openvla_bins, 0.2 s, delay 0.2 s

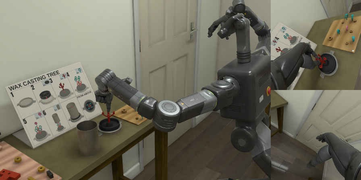R 511 -331 1917, 4 91 41, -78 -23 58, 96, tips 15 -12 123, 21 106 124, 4 106 125, -13 107 122, -28 104 102. L -130 87 1479, 2 90 43, 24 41 -88, 0, tips 15 -36 124, 16 -57 126, 7 -44 67, -10 -41 59, -22 -41 54. Base. Camera 787, -4 -91 -41

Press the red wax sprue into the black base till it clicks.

128 128 128 128 128 128 255 128 128 128 128 128 128 128 128 128 128 128 128 128 128 128 129 133 130 128 128 128 1 128 128 128 128 128 128 128 128 128 128 128 128 128 128 128 128 128 128
